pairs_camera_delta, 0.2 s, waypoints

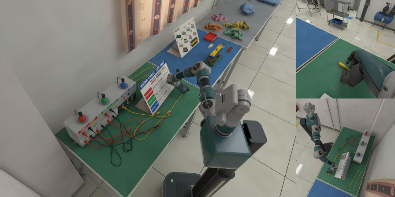R 311 -79 1691, 14 28 95, 90 36 -23, 11, tips 17 29 106, 17 65 108, 6 44 74, -10 40 66, -21 39 59. Base. Camera 1249, 5 -65 -76

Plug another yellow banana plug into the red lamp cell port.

position x=-1 y=+0 z=+0 grip=-1 thumb thumb_x=+0 thumb_y=+0 thumb_z=+1 index index_x=+0 index_y=+0 index_z=+0 middle middle_x=+0 middle_y=+0 middle_z=-1 little little_x=+0 little_y=+0 little_z=+0
